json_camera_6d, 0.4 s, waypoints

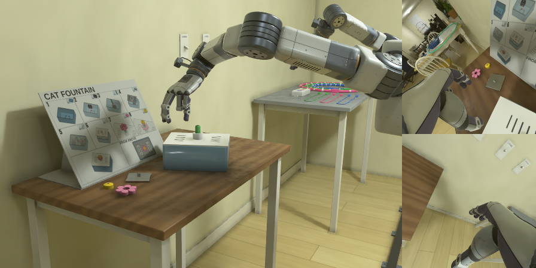R 417 -266 1637, 0 97 24, -68 -18 71, 96, tips 15 -12 123, 21 106 124, 4 106 125, -13 107 122, -28 104 102. L -75 -50 1260, -8 98 16, 62 -7 78, 73, tips 15 -3 124, 24 -91 125, 7 -91 125, -10 -40 66, -22 -40 59. Base. Camera 434, 0 -97 -24
{"right": {"position": [0.417, -0.266, 1.637], "rotation": [-0.729, 0.162, -0.665, -0.685, -0.178, 0.707], "gripper": 0.096, "thumb": [0.015, -0.012, 0.123], "index": [0.021, 0.106, 0.124], "middle": [0.004, 0.106, 0.125], "ring": [-0.013, 0.107, 0.122], "little": [-0.028, 0.104, 0.102]}, "left": {"position": [-0.075, -0.050, 1.260], "rotation": [-0.779, -0.156, 0.608, 0.623, -0.074, 0.779], "gripper": 0.073, "thumb": [0.015, -0.003, 0.124], "index": [0.024, -0.091, 0.125], "middle": [0.007, -0.091, 0.125], "ring": [-0.010, -0.040, 0.066], "little": [-0.022, -0.040, 0.059]}, "base": [0.000, 0.000, 0.000]}

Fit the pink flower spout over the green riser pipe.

{"right": {"position": [0.417, -0.266, 1.638], "rotation": [-0.729, 0.162, -0.665, -0.685, -0.178, 0.707], "gripper": 0.096, "thumb": [0.015, -0.012, 0.123], "index": [0.021, 0.106, 0.124], "middle": [0.004, 0.106, 0.125], "ring": [-0.013, 0.107, 0.122], "little": [-0.028, 0.104, 0.102]}, "left": {"position": [-0.158, 0.031, 1.165], "rotation": [-0.835, -0.140, 0.532, 0.550, -0.156, 0.821], "gripper": 0.073, "thumb": [0.015, -0.002, 0.124], "index": [0.024, -0.091, 0.125], "middle": [0.007, -0.091, 0.125], "ring": [-0.010, -0.040, 0.065], "little": [-0.021, -0.040, 0.060]}, "base": [0.000, 0.000, 0.000]}
